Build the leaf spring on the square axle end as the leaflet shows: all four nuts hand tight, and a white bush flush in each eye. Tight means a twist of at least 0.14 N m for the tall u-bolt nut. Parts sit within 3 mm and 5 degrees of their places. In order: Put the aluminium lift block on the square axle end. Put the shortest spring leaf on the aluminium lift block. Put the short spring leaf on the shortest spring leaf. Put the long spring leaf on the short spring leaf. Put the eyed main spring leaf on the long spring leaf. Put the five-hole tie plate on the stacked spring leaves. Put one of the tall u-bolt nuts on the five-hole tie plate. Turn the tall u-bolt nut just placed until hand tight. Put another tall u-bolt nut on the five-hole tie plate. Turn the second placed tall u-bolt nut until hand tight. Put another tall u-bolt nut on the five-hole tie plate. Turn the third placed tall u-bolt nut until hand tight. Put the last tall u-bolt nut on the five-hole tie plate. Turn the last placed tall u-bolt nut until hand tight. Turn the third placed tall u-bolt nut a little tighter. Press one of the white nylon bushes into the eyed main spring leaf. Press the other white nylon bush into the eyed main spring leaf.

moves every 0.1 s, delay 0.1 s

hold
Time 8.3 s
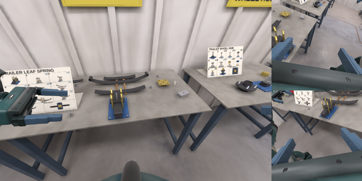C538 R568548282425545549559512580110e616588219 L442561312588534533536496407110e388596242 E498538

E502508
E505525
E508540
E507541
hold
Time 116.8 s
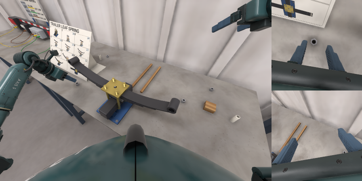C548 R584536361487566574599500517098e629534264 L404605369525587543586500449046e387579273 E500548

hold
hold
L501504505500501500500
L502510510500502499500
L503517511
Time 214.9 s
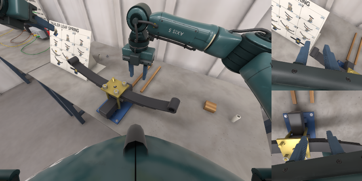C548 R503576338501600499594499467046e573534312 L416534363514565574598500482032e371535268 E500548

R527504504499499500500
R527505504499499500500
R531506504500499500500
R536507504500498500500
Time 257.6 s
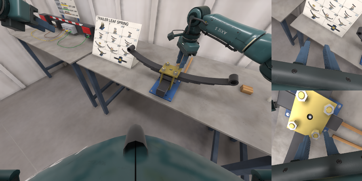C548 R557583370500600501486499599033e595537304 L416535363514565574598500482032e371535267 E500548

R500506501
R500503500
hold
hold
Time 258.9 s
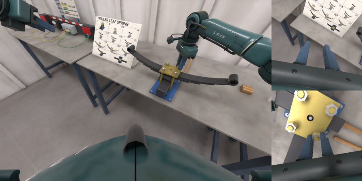C548 R557586369500600500488500599018e595538304 L416535363514565575598500482032e371535268 E500548

R500500502500552500500
R500500502500557500500
R500500502500558500500
R501500502500558500500
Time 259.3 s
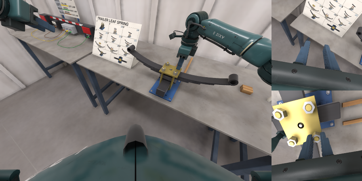C548 R557586369500600500559500581018e595539304 L416535363514565575598500482032e371535268 E500548

R501500503500558500500
R501500503500558500500
R501500503500559500500
R502500503500559500500
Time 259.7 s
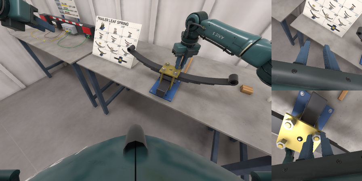C548 R557586369500600500600500509018e595539304 L416535363514565575598500482032e371535268 E500548

R502500503500558500500
R502500503500558500500
R502500501500551500500
R501500500500535500500
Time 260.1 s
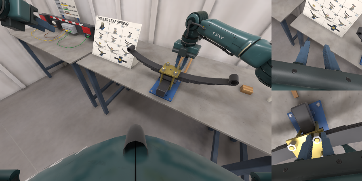C548 R557586370500600500573500432022e595540304 L416535363514565574598500482032e371535267 E500548

R500500500500523500500
R500500500500519500500
R499500500500515500500
hold
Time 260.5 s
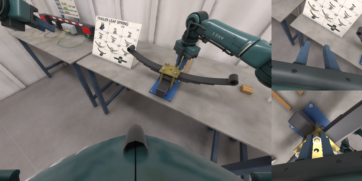C548 R557586370500600500544500410020e595540304 L416535363514565574598500482032e371535268 E500548

hold
hold
R499500501500508501500
R499500501500516501500
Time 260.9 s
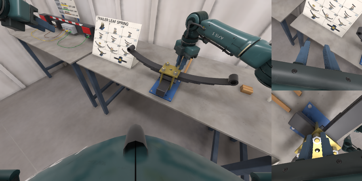C548 R557586370501600500540500408019e595541304 L416535363514565575598500482032e371535268 E500548

R499500501500519500500
R499500501500518500500
R499500501500513500500
hold
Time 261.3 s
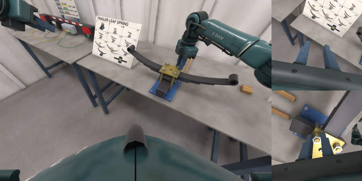C548 R557586370500600500516500401019e595541304 L416535363514565575598500482032e371535268 E500548

hold
R500500500500500500500
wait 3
R500500501500500500513
R500500501500501500500
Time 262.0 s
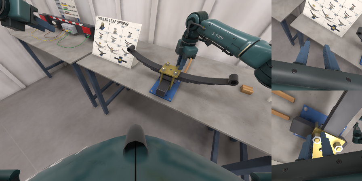C548 R557586369500600500515500401019e595541304 L416535363514565574598500482032e371535268 E500548

R500500501
R500500501501501500500
hold
hold
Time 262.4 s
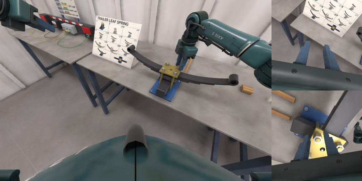C548 R557586370500600501513500401032e595541304 L416535363514565574598500482032e371535268 E500548

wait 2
R500495499
R501489499
R505483499
R512480498500500499514
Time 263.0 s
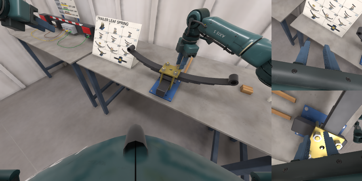C548 R558583370500600501513501401032e595540304 L416535363514565574598500482032e371535268 E500548

R526482496500499497500
R539488494500498495500
R551496492501497494500
R559503489501497493500
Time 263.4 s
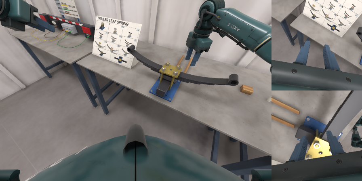C548 R571576368506600501515500401046e600536301 L416535363514565574598500482032e371535268 E500548

R563507488501497492500
R562508488502497492500
R563508488502497492500
R562508488502497492500
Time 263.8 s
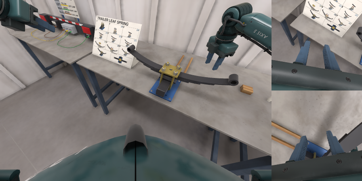C548 R597579363517599504520501402046e612537291 L416535363514565574598500482032e371535268 E500548

R562509488502497492500
R561510488502497491500
R562512487502497491500
R561513487502497491500
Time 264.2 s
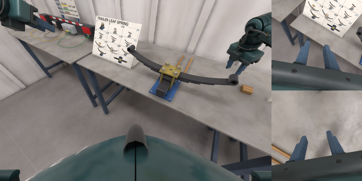C548 R624583358528596508525501403046e621538280 L416535363514565574598500482032e371535268 E500548

R562513487503498491500
R560513487503498491500
R561514486503497490500
R560515485503497490500
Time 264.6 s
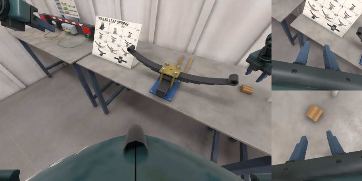C548 R651589353540591513529501404046e626540271 L416535363514565574598500482032e371535268 E500548

R560514485503497490500
R558513485503497490500
R553512485504497490500e506500488
R544510488503497491500
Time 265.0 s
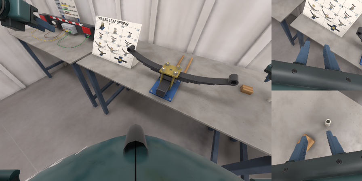C548 R676596346551584518533500406046e629542263 L416535363514565574598500482032e371535268 E500548

R530506492502498494500
R518504495502499497500
R508502497
hold
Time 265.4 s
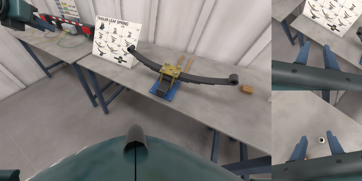C548 R688598343557579523536501407046e630542260 L416535363514565574598500482032e371535268 E500548

hold
R500500501
hold
hold
R499506498
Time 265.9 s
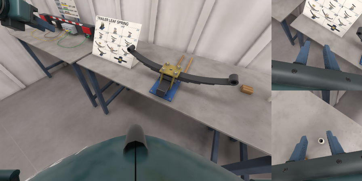C548 R688598343557579523536501407046e630542260 L416535363514565574598500482032e371535268 E500548

R499513496
R499521494499500499500
R499526495
R499525498
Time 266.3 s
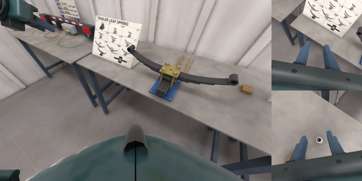C548 R688604341557579522536500407046e631543260 L416535363514565575598500482032e371535268 E500548

R500521499
R500515499
R500509500
hold
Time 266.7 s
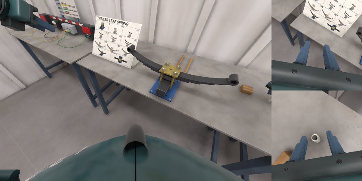C548 R688613341557579522536500407046e630546261 L416535363514565574598500482032e371535268 E500548

R500501500
hold
hold
R500500500500500500460
R500500500500500500460
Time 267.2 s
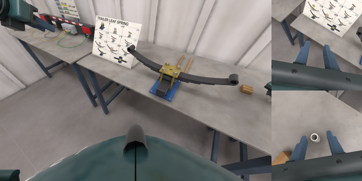C548 R688614341557579522536500407046e630546261 L416535363514565574598500482032e371535268 E500548

R500500500500500500460
R500500500500500500463
hold
hold
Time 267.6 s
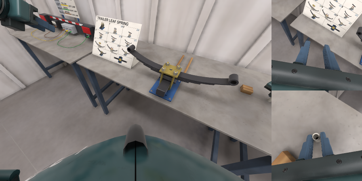C548 R688614341557579522536500407017e630546261 L416535363514565574598500482032e371535268 E500548

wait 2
R500499500
R500496500
R499491500500500501500
R495483501500500503500
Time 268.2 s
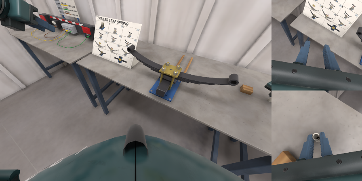C548 R688613341557579522536500407016e630546261 L416535363514565574598500482032e371535268 E500548

R489476503501500506500
R476472505502500512500
R463472508502500518500
R451472510502499525500
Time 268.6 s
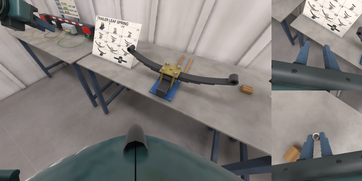C548 R682604342549584523536505407016e631543258 L416535363514565574598500482032e371535268 E500548

R441472512503499530500
R437471510503500531500
R437470507501500531500
R438468504500500531500
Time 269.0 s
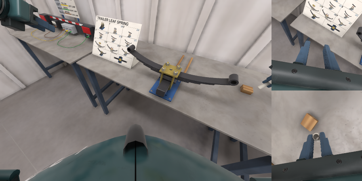C548 R659591346513595527530522407016e631540258 L416535363514565574598500482032e371535268 E500548

R438466502499501531500
R439464500498501531500e499494504
R439463499498501530500
R439462498497501530500
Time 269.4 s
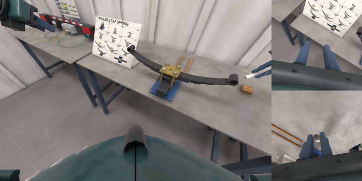C548 R633577346471592525517531406016e631538259 L416535363514565574598500482032e371535268 E500548

R440461497495501531500
R441461497494501531500
R441462496494501531500
R440462496493502532500
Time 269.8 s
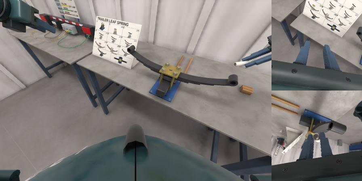C548 R607561345435573521502529404016e631538260 L416536363514565574598500482032e371535267 E500548

R440462496492502533500
R441464496491502533500
R442466497490502533500
R444470499489502533500
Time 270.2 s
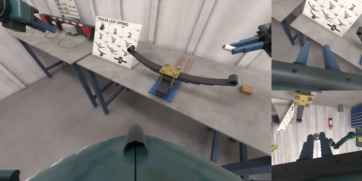C548 R582545342409538516489515402016e631540259 L416536363514565574598500482032e371535267 E500548

R446474500489502533500e500507500
R447479502489503533500e499508502
R449484504488503532500
R451490506486503532500
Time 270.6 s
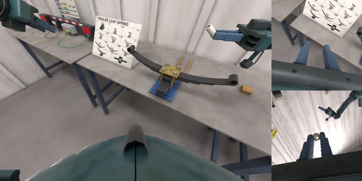C548 R558532342402494517484492402016e631543259 L416535363514565574598500482032e371535268 E500548

R453494508485504532500
R455501511485505531500
R457507513485505530500
R458513515484505530500
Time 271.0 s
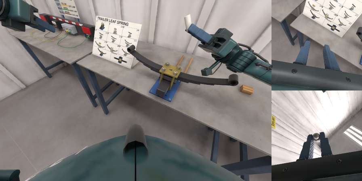C548 R537529344415455527489465407016e627554266 L416535363514565575598500482032e371535268 E500548

R460519517483506529500
R462525520482506528500
R462530522481507528500e426573503
R463536526480507527500e417564496
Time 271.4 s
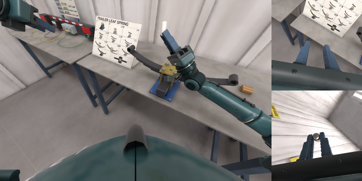C548 R520535351443433547503441419016e606584274 L416535363514565574598500482032e371535268 E500548

R464540528479507525500e414550491
R464544530478507522500
R465547530478506520500
R467549531478505518500
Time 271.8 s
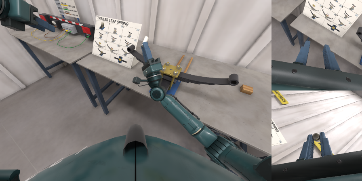C548 R504550363474435572522424439016e571605272 L416535363514565574598500482032e371535268 E500548

R468550532478505515500
R471546529480504512500
R476538524483502510500e468489510
R484527518487501507500e483490511
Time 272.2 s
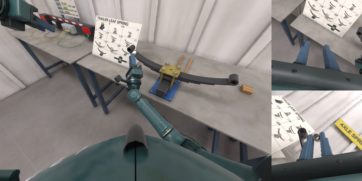C548 R491570376492457590537415462016e545606271 L416535363514565574598500482032e371535268 E500548

R491516511492501504500
R495508505
hold
hold
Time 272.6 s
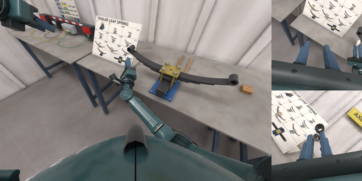C548 R486578382496469595543414473016e539603274 L416535363514565574598500482032e371535268 E500548

hold
R498497503
R496494507
R494490511
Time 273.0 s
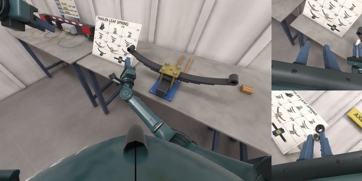C548 R485577383496468595543414473016e539603274 L416535363514565574598500482032e371535268 E500548

R493488514
R494487514
R496490513
R499495510
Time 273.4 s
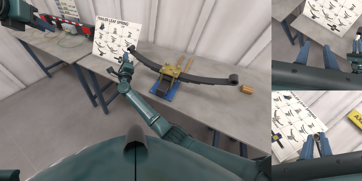C548 R482572388496468595543414473016e535599279 L416535363514565574598500482032e371535268 E500548

R501498506
R502499503501500500500
R501500501
hold
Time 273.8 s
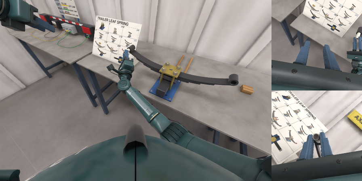C548 R483571391496467594543414472016e535597282 L416535363514565575598500482032e371535268 E500548

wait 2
R502501500
R503501502
R504500503
R503500504
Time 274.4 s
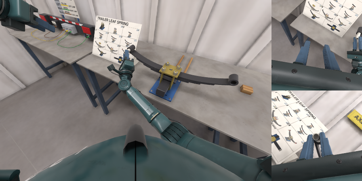C548 R483572391496467594542414472016e535597282 L416535363514565575598500482032e371535268 E500548

R504500504
R504500504
R504500505
R504500505
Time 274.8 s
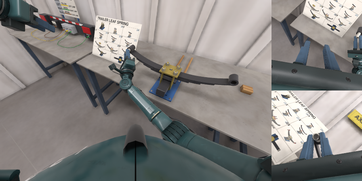C548 R484572393495467594542414472016e536596283 L416535363514565574598500482032e371535268 E500548

R503500504
R503500504
R503500504500501500500
R503500504
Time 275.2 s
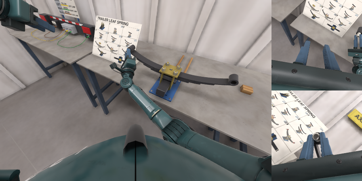C548 R485572395496467594542414472016e536595284 L416535363514565574598500482032e371535268 E500548

hold
hold
hold
R501500499500500500514
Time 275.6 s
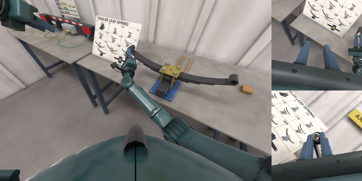C548 R486572396496467594542414472016e536594285 L416535363514565574598500482032e371535268 E500548

hold
hold
hold
hold
hold
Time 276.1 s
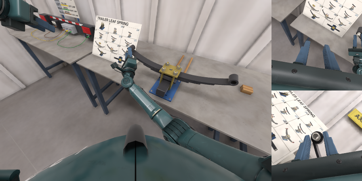C548 R486572395496467594542414472030e537595285 L416535363514565574598500482032e371535268 E500548

R499500499
R497500496
R494500491
R491500488
R492499490
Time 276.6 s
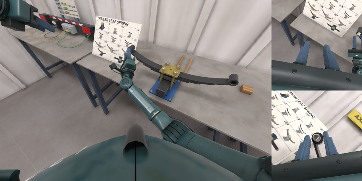C548 R484572393496467594542414472030e536596284 L416535363514565574598500482032e371535268 E500548

R495496496
R498496501
R499496503
R500497503500500500470
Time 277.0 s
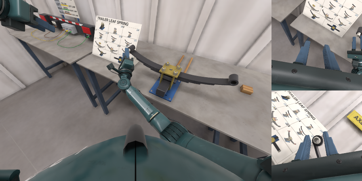C548 R483570391496467594542414472030e534596282 L416535363514565574598500482032e371535268 E500548

hold
R501500501
R501500501
R502500503
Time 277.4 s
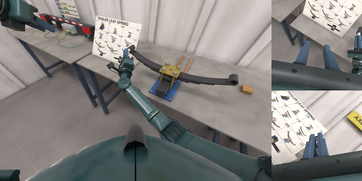C548 R483570392496467594542414472002e534596283 L416535363514565574598500482032e371535268 E500548

R503500504
R504499506
R504499507
R504500507
